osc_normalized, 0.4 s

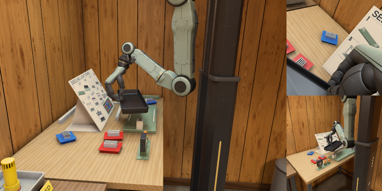R 365 -63 164, -26 10 -96, 95 23 -23, 0, tips 18 47 149, 24 64 150, 5 64 149, -15 62 144. Base. Camera 266 1048 489, -3 -96 -27, -100 2 1

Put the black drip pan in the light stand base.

[-0.230, -0.491, -0.160, -0.010, -0.010, -0.204, 0.99, 0.000, 0.000, 0.000, 0.000, 0.000, 0.000, 0.000, 0.000, 0.000, 0.000, 0.000, 0.000, 0.000, 0.000, 0.000]
